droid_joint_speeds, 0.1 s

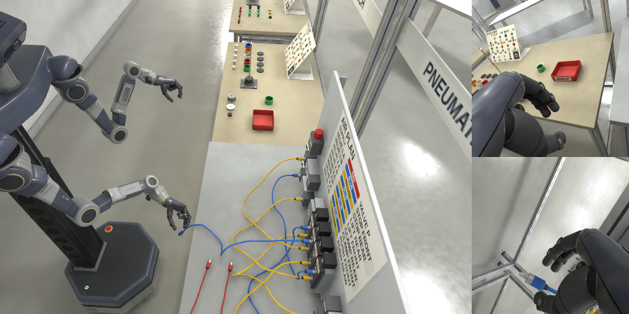R joints -32 23 -27 43 -47 -67 14, 484 -56 765, 29 -84 -45, 78 48 -39, 36, tips 15 21 124, 24 73 126, 6 72 125, -10 40 66, -21 39 60. L joints 43 22 8 120 20 -94 -1, 412 454 1102, 32 -8 -94, -78 -60 -21, 27, tips 15 -26 124, 23 -68 125, 6 -68 126, -10 -41 66, -22 -39 60. Torso joints 691. Base. Camera 747 -732 1981, -2 68 -74, 100 5 2

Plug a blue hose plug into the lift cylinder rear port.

[0.19, -0.07, 0.02, 0.02, -0.04, 0.24, 0.00, 0.63, 0.000, 0.000, 0.000, 0.000, 0.000, 0.000, 0.000, 0.000, 0.000, 0.000, 0.000, 0.000, 0.000, 0.000, 0.000, 0.00, 0.00, 0.00, 0.00, 0.00, 0.00, 0.00, 0.72, 0.000, 0.000, 0.000, 0.000, 0.000, 0.000, 0.000, 0.000, 0.000, 0.000, 0.000, 0.000, 0.000, 0.000, 0.000, 0.000, 0.000, 0.000, 0.00]
